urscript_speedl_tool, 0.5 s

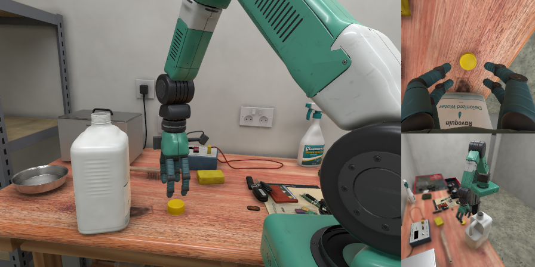R -59 301 586, 0 100 0, 31 0 -95, 61, tips 18 -39 147, 18 38 147, -18 38 147, -18 -39 147. Camera 381, 1 26 97, 100 -4 0

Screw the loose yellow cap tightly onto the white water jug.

speedl(in_tool([0.002, -0.001, 0.017, 0.00, 0.00, 0.00]), a=5)
rq_move(144)
set_thumb([0.000, 0.009, -0.003])
set_index([0.000, -0.010, -0.002])
set_middle([0.000, -0.010, -0.002])
set_ring([0.000, 0.011, -0.002])
